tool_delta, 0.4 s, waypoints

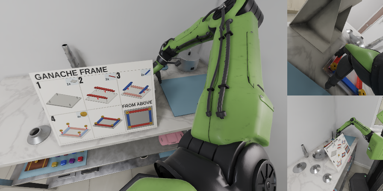R 46 455 498, 0 100 0, -94 0 -33, 96, tips 15 -12 123, 23 102 126, 6 105 125, -10 40 66. Base. Head -38 48. Camera 492, 0 74 67, 100 0 0

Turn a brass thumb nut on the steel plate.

R499500500501498494479t500515501i500491500m500487500r500500500 B500500500
